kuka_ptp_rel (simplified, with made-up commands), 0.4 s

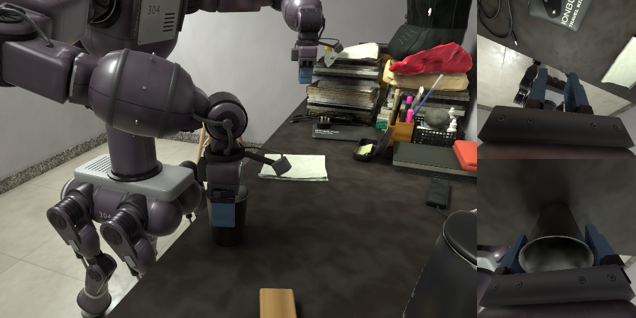R joints 49 77 -51 97 78 -71 14, 589 -437 821, 1 0 -100, 29 -96 0, 80. L joints 87 65 -77 112 85 -79 -96, 590 191 937, 0 0 -100, 30 -95 0, 28. Torso joints 190. Camera 823 -959 1172, -34 85 -41, 93 37 0

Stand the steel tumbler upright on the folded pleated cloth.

R: PTP_REL {A1 0.47, A2 0.65, A3 0.46, A4 0.86, A5 0.56, A6 -0.87, A7 0.36}
R: GRIP(72.8)
L: PTP_REL {A1 -0.02, A2 0.06, A3 0.01, A4 0.04, A5 0.00, A6 0.03, A7 -0.01}
